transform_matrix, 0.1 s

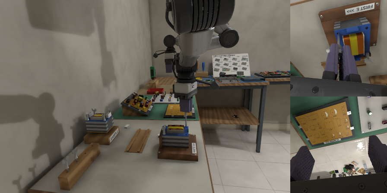R 143 -260 253, 0 0 -100, 1 -100 0, 94. L 5 201 156, 1 0 -100, 30 96 0, 7. Base. Camera -59 857 379, 32 -92 -25, -95 -31 -7
right matrix: 1.000 0.005 0.004 0.143 0.005 -1.000 0.001 -0.260 0.004 -0.001 -1.000 0.253; gripper: 0.094
left matrix: -0.955 0.296 0.013 0.005 0.296 0.955 -0.002 0.201 -0.013 0.001 -1.000 0.156; gripper: 0.007
base: 0.000 0.000 0.000

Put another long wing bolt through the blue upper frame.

right matrix: 1.000 0.005 0.003 0.143 0.005 -1.000 0.001 -0.260 0.004 -0.001 -1.000 0.254
left matrix: -0.955 0.296 0.013 0.005 0.296 0.955 -0.002 0.201 -0.013 0.002 -1.000 0.149; gripper: 0.000
